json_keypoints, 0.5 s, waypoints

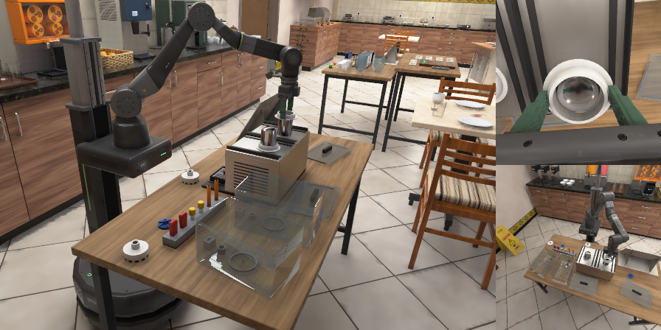R 621 297 279, 0 0 -100, -1 100 0, 75. Base. Camera 1094 -1104 714, -38 83 -42, 90 43 4
{"arm": {"points": [621.8, 296.7, 399.0, 621.9, 249.3, 279.0, 621.0, 344.1, 279.0]}, "base": [0.0, 0.0, 0.000]}

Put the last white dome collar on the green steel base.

{"arm": {"points": [621.2, 296.5, 370.1, 622.0, 254.5, 249.9, 621.0, 339.4, 250.3]}, "base": [0.0, 0.1, 0.000]}
